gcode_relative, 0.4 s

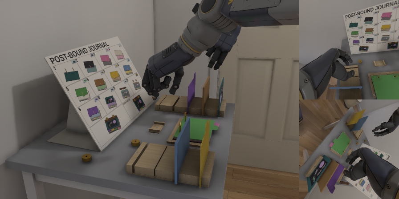R 532 -114 208, 39 -44 -81, 21 90 -39, 26, tips 15 27 125, 24 67 126, 6 68 125, -10 40 66, -22 39 60. L 630 160 191, 9 -33 -94, -95 -30 1, 26, tips 15 -27 124, 24 -68 125, 6 -67 125, -10 -40 66, -22 -39 60. Base. Camera 445 814 414, 30 -89 -34, -95 -31 -3

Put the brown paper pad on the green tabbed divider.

T1 G91 G1 X14.4 Y-35.0 Z-1.0 A9.8 B1.5 C-20.5 S25.9
T2 G91 G1 X0.0 Y0.0 Z0.0 A0.0 B0.0 C0.0 S25.8
